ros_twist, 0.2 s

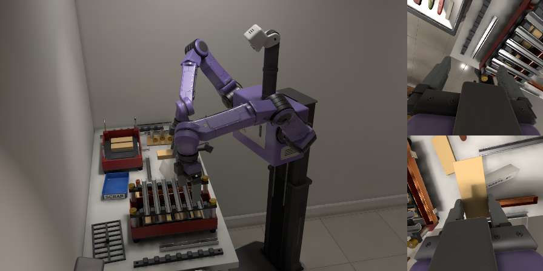R 445 -147 1054, 24 -7 -97, -31 -95 -1, 50. L 602 300 1162, 0 0 -100, 0 -100 0, 94. Base. Camera 1119 1344 1975, -43 -78 -46, -87 49 -1

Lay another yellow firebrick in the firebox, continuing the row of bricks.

right_twist: {linear: {x: 0.097, y: -0.249, z: 0.041}, angular: {x: 0.00, y: 0.00, z: 0.00}}
right_gripper: {position: 0.040}
left_twist: {linear: {x: 0.000, y: 0.000, z: 0.000}, angular: {x: 0.00, y: 0.00, z: 0.00}}
left_gripper: {position: 0.094}
cmd_vel: {linear: {x: 0.000, y: 0.000}, angular: {z: 0.00}}
